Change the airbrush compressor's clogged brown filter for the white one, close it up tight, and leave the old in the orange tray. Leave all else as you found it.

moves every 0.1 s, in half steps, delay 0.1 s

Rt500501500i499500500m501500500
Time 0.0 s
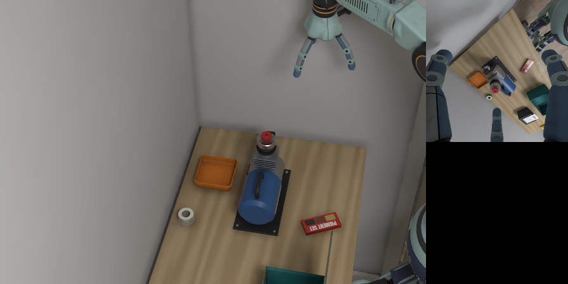C546 R554795609500600500514500401142t500418647i571541647m429541647e607740541

R498500498t500512500i490494500m510494500
R493502495
R489504492500508500500t500511499i491495499m509495499
R486506490500518500500t500507499i491495499m509495499
R484506488500534500500t500506500i490495500m510495500
R479508485500554500500t500505500i490494500m510494500
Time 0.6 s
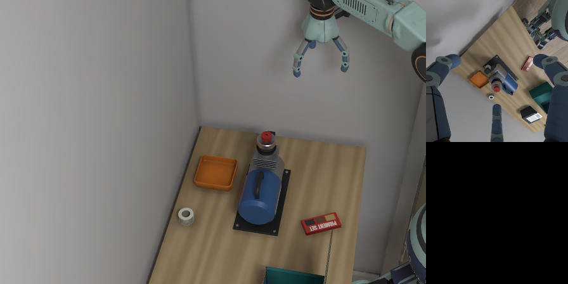C546 R552796608500600501504501400116t500433646i557533646m443533646e607740540

R477510481500572500500t500506500i489494500m511494500
R475510480500586500500t500507500i490494500m510494500
R470510478500596500500t500508500i490494500m510494500
R470510478500598500500t500508500i490494500m510494500
R470512476500600500500t500508500i490494500m510494500
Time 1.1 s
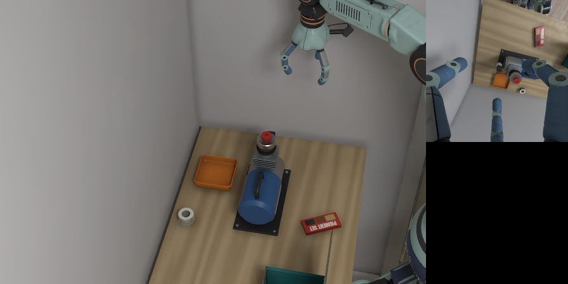C546 R545798602500600501434501425087t500443647i542524647m458524647e605741540

R470512476500598502500t500509500i490494500m510494500
R470512476500602502500t500509500i490494500m510494500
R470512478498600500500t500512500i490494500m510494500
R468512479498600500500t500512500i496497500m505497500
R468512479500600500500t500512500i496498500m504498500
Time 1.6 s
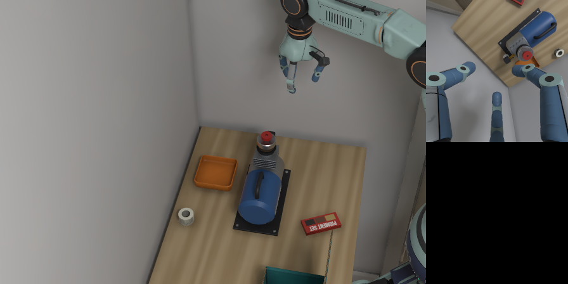C546 R537801597500600501400500498058t500456647i529517647m471517647e603741540

R470510478500598500500t500508500i499500500m501500500
R470510476500600502500t500511497i483491494m516491494
R470512478500600502500t500504500i499499500m501499500
R472512478500598500500t500512496i485491493m515491493
R472514478500598500500t500499501i507504502m493504502
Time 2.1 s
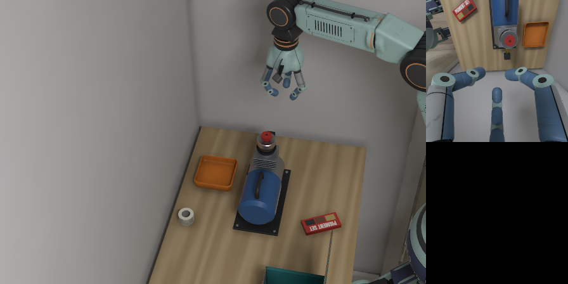C546 R528805590500600501446499584033t500472645i519511645m481511645e599743540

R472516478500600500500t500498501
R472516478500598500500
R473520480500598502500
R477522483500600502500i502501501
R482524487500600500500
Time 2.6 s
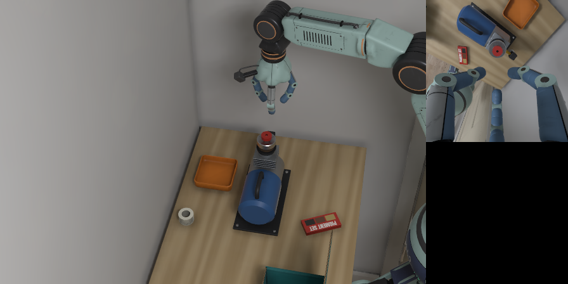C546 R521809585500600500526500597041t500471646i524514646m476514646e596744541

R486524490500598500500
R491526493500600500500
R497526496500598500500
R500528498500598500500
R500526500500588500500
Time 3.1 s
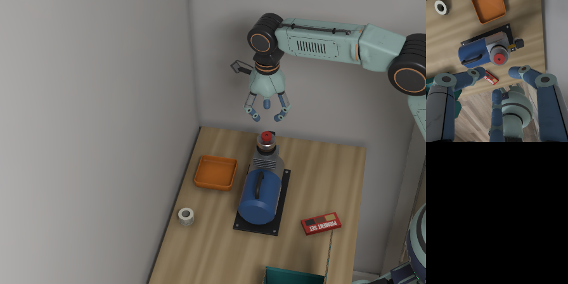C546 R518816582500600500596500528042t500471646i525515647m475514646e594745541

R500524500502572500500
R500520500502554500500
R500514500500534500500
R500508500500518500500
R500504500500506500500
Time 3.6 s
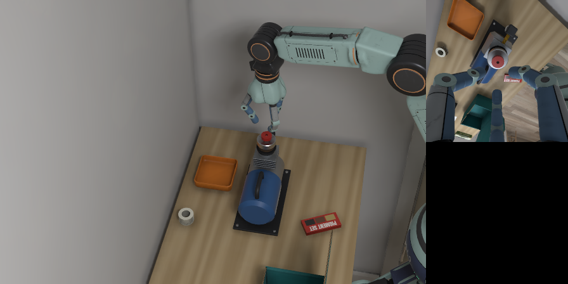C546 R518822582500600500597500476042t500471646i525515647m475514646e593746541

hold
hold
R500502502
R501518506
R502538510
R501552508
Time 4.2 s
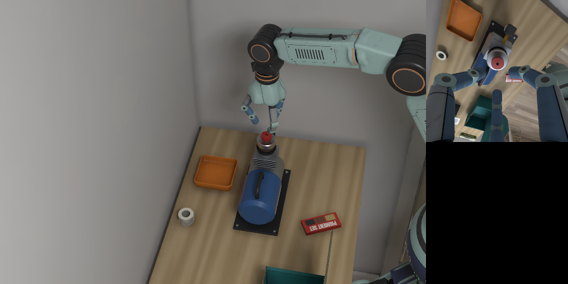C546 R518825583500600500597500475042t500471646i525515647m475514646e592746542

R499556504
R500548500
R500532500
R500516500
hold
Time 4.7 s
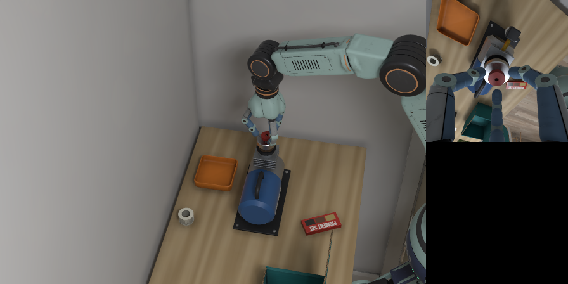C546 R518837584500600500597500475042t500471646i525515647m475514646e590748543

hold
hold
Rt500504501i496497500m503498501
hold
Rt500505500i495497500m504498500
Rt500506500i495498500m505497500
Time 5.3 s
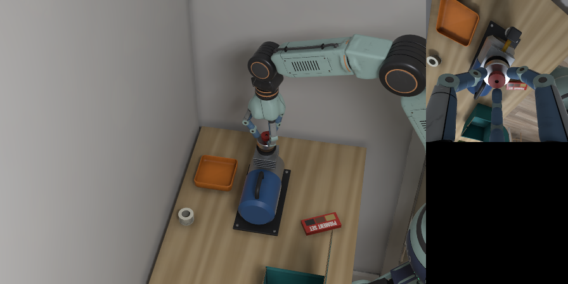C546 R518837584500600500597500475035t500475647i522512647m478513647e590747543

Rt500506500i495498500m505497500
Rt500505500i495497500
Rt500501500i495497500m505497500
Ri500499500m505497500
Rt500505498i495497498m505497498
Rt500514494i486492492m513493492
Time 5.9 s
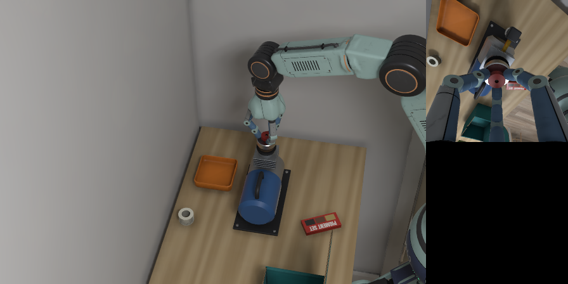C546 R518837584500600500597500475025t500479647i518510647m483510648e590747543

Rt500517492i481489489m517490489
hold
R500500500500494500500t500515493
R500498500500480500500m516491491
R500498500500470500500i483488490
R500500500500464500500
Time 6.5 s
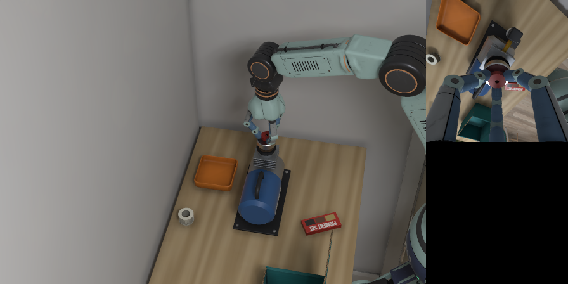C546 R518837584500600500599500485022t500481647i516511646m484509646e590748543

R500498500500460500500
R500498498500458500500t500515493i484485490m519493490
R500498498500450500500t500517492i482483488m522493488
R502498500498442500500t500519491i481480486m525493487
R502498500498432500500t500520490i481478485m526494486
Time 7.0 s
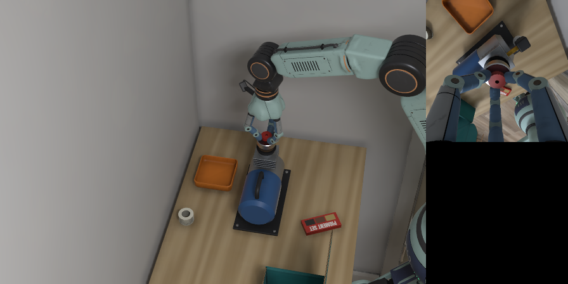C546 R518837584500600500598500520022t500481646i513513646m482505646e590747543

R502498500500420500500i483476485m526496486
R500498502500410500500i484474485m525500487
R498498502500400500500i486470485m525503488
R498498502498396502500i488468485m525506489
R497496505498392502500i490465484m523509491
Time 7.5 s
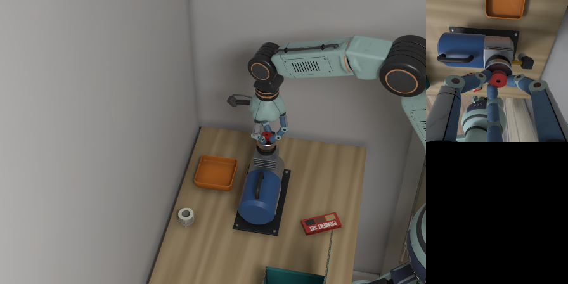C546 R519837583501600500557500582019t500483646i509519645m485498643e590747543

R495496505500392500500t499519490m522511492
R492496501500394500500t499518491m522511492
R490498500498394502500
R490498498498394502500
R489498496500396500500
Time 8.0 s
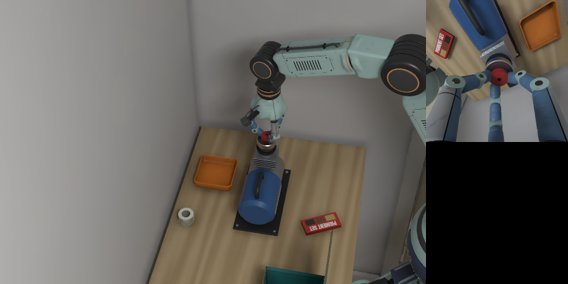C546 R519837585500600500462500592019t500483646i515516647m488503644e591747543

R489498492500394500500
R490498489498394500500
R494498489498392500500t500518490i476480484m518492488
R496498486498392500500
R498498486498394500500
